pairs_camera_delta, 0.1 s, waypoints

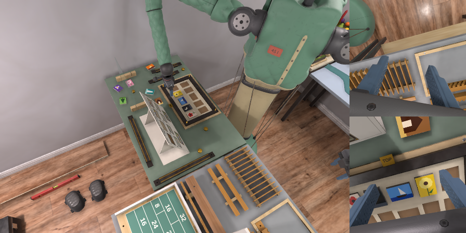R -44 -193 1489, 4 55 84, -41 -76 51, 92. L 760 254 959, 0 56 83, -2 83 -56, 58. Base. Camera 1267, 1 -56 -83

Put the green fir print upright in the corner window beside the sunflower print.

R: position x=-56 y=-20 z=-30 rotation rx=+0.3 ry=+2.3 rz=+0.9 | L: position x=+0 y=+1 z=+0 rotation rx=+0.3 ry=-0.2 rz=-0.1 | base forward=+0 left=+0 turn_left=+0.1
